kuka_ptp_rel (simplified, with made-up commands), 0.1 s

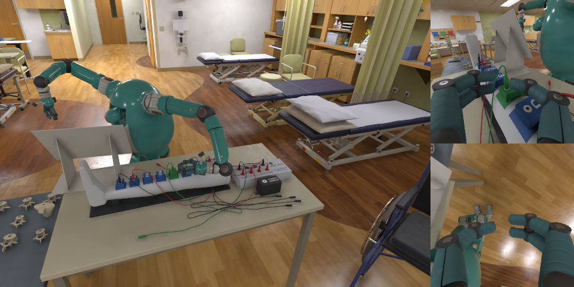R joints 115 97 -98 120 -71 83 -48, 370 -342 259, -1 2 -100, 0 -100 -2, 19, tips 0 -18 130, 12 17 131, -12 18 130. L joints -44 91 -9 64 19 109 121, 160 557 201, 46 -89 -6, -88 -45 -13, 20, tips 0 19 130, 12 -18 130, -12 -18 131. Torso joints 475. Base. Camera 865 1335 912, -69 -54 -49, -63 78 2

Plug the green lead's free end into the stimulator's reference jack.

R: PTP_REL {A1 0.09, A2 0.04, A3 0.05, A4 0.02, A5 0.02, A6 0.06, A7 0.02}
R: GRIP(18.8)
L: PTP_REL {A1 -4.96, A2 2.82, A3 3.65, A4 -1.01, A5 0.38, A6 -0.78, A7 -3.37}
L: GRIP(18.8)
